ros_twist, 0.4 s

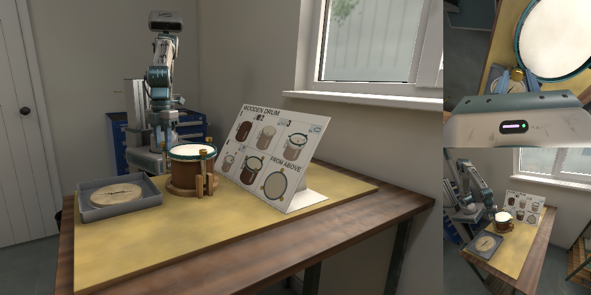R 454 -288 1027, 1 -1 -100, 99 16 1, 34. Base. Camera 1160 -787 1252, -64 72 -27, 75 66 0

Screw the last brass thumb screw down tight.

twist: {linear: {x: 0.001, y: 0.002, z: 0.001}, angular: {x: -0.01, y: 0.01, z: 2.07}}
gripper: {position: 0.013}
cmd_vel: {linear: {x: 0.000, y: 0.000}, angular: {z: 0.006}}
